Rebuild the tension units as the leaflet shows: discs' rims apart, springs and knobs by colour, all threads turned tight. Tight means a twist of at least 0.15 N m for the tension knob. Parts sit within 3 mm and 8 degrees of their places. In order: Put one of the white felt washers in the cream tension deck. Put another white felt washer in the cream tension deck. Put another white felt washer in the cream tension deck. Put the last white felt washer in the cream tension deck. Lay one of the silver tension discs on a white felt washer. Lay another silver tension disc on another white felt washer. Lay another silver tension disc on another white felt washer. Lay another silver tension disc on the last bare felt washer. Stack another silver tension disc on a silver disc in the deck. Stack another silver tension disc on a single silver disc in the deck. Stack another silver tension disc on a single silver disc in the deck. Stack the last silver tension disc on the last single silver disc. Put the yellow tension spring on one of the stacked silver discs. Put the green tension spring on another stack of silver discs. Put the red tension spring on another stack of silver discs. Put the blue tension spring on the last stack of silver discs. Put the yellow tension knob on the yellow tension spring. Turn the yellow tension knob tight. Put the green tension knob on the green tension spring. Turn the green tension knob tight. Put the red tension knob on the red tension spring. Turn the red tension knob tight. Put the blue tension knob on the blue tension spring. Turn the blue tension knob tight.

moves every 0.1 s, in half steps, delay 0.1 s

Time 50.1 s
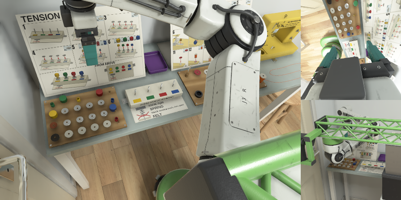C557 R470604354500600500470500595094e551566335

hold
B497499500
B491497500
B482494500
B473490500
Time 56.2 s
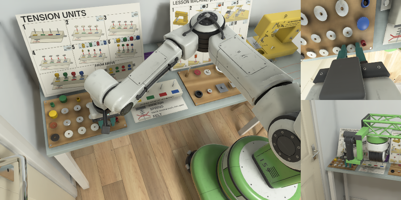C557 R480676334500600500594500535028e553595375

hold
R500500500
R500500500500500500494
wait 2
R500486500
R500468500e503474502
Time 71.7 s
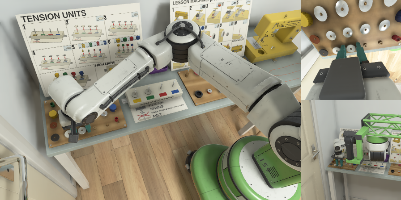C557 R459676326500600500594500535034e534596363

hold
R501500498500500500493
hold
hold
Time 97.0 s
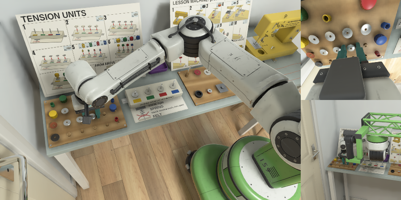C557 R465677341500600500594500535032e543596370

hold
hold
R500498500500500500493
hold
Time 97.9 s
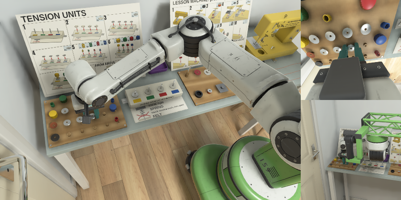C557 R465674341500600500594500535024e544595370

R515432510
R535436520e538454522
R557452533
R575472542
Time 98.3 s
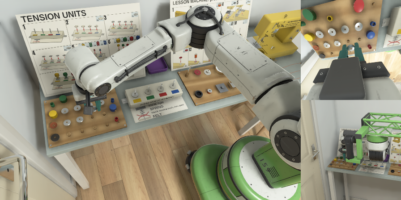C557 R471662344500600500594500535024e552586375

R584488548
R587496550e591490529
R587496550e595484524
R587496550500500500500e592484517
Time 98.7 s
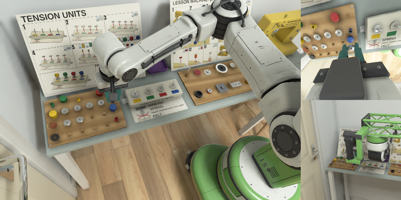C557 R489659354500600500594500535024e572584381

R587498550
R584494550
R582498546
R572502540e573492498
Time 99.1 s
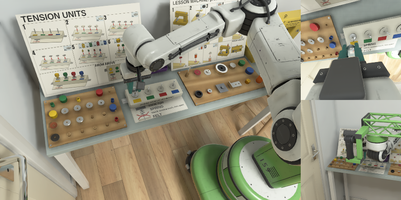C557 R507658365500600500594500535024e592582383

R556508532e557494497
R533514519
R515516510
R503512502
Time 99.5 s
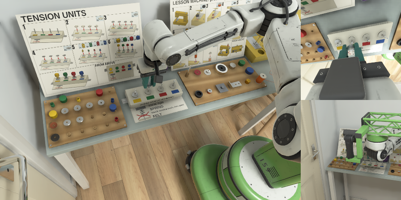C557 R517660371500600500594500535024e601583382

hold
hold
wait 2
R500508500
R499516502
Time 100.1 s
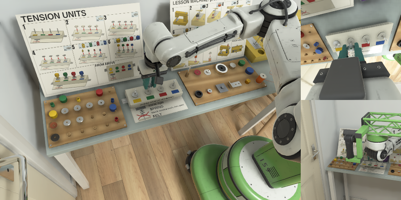C557 R517661371500600500594500535024e600583382

R499522502
R500524500
R501526498
R501526498
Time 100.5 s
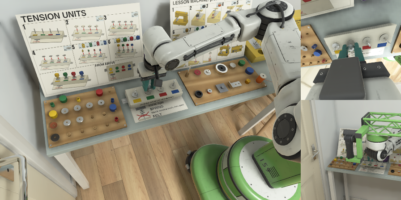C557 R517666371500600500594500535024e600587383

R500522500
R500516500500500500510
R500508500500500500508
hold
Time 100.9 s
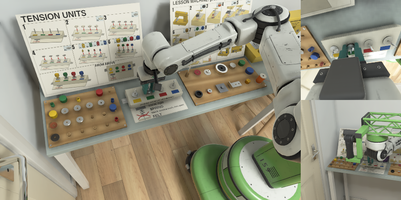C557 R517671371500600500594500535024e600589382

R500500500
hold
hold
hold
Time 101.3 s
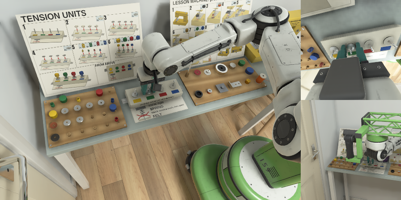C557 R517671371500600500594500535032e600590382

hold
R500484500
R500468500
R495452497
R486444493
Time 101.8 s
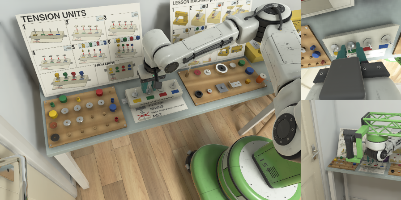C557 R517665371500600500594500535032e600586383

R465458480
R441480466
R421496456
R410500451e404504497
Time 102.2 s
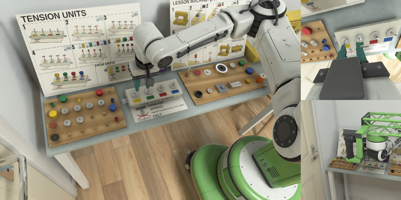C557 R505659365500600500594500535032e588585383

R407502449
R406502450
R406500450
R407502449e400510473
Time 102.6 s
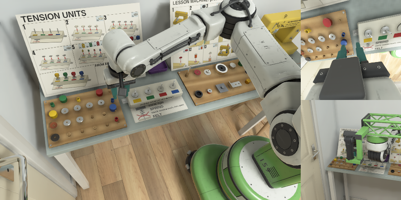C557 R485660354501600500594499535032e566587380

R407502449e402502467
R407504449e406508460
R409510450e411514456
R415518454e418520454
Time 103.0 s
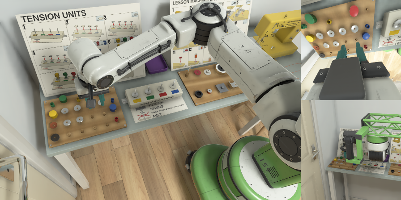C557 R465661343501600500594499535032e545589371

R436534466e441526462
R459546478e459526471
R480544490
R493530496
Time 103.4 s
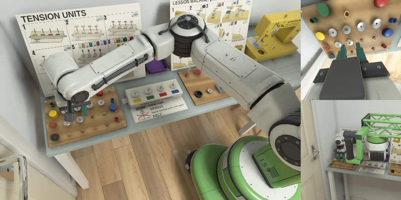C557 R455670337501600500594499535032e535594364

R499512502
R502504501
hold
hold
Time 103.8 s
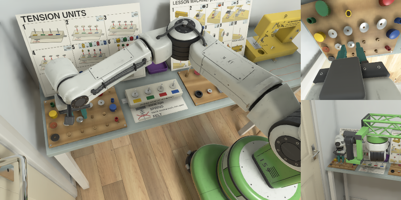C557 R455671337500600500594500535032e535595364

hold
R500510500
R500522500
R501524498
R501518498
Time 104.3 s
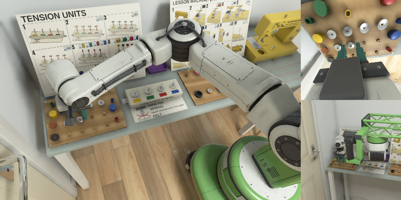C557 R455674337500600500594500535032e535597364

R500510500
R500504500
hold
R502500501500500500493
hold
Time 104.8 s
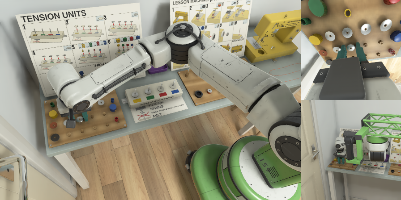C557 R455676337500600500594500535032e535598364

hold
hold
R500500500500500500492
hold
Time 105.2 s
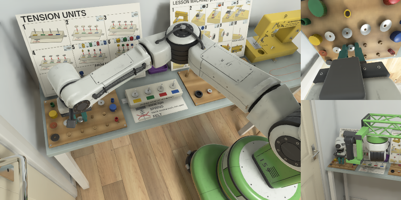C557 R455676337500600500594500535025e535598364

hold
R500498500500500500494
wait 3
R500486500
R503470499
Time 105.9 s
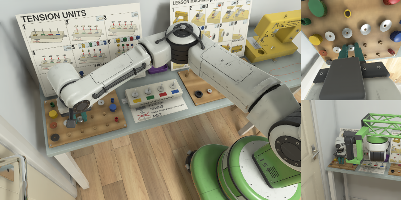C557 R455675337500600500594500535024e535598364

R508444503e508462510
R516428508
R539434521
R563456532
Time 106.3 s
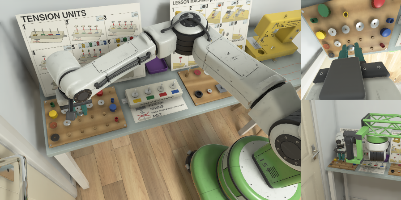C557 R459663339500600500594500535024e539590368

R580476543e576478545
R587492545e587484545
R592498546e591492540
R592496546e594494535
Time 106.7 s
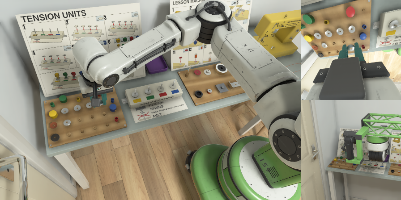C557 R477659349500600500594500535024e558587377

R591496547
R591498547e596488522
R592498546e599484517
R592496546e602488512
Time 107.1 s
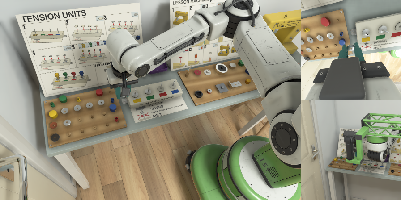C557 R497659359500600500594500535024e579585382

R591494547e599490505
R591498547e598490500
R591498547e600490494
R587498545e596490489
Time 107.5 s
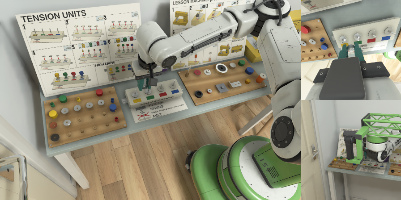C557 R517658369500600500594500535024e601582382

R576504538e578496487
R559506531e558496488
R536516519e536504492
R516516508
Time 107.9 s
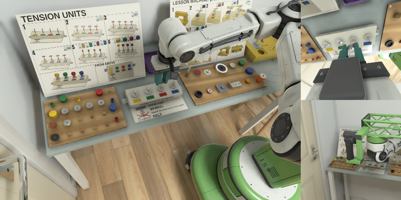C557 R530660376500600500594500535024e614582380

R503510502
hold
R500500500
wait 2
R500508500
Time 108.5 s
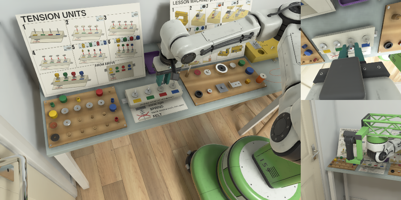C557 R530661376500600500594500535024e614583380

R500516500
R500522500
R500526500
R500528500
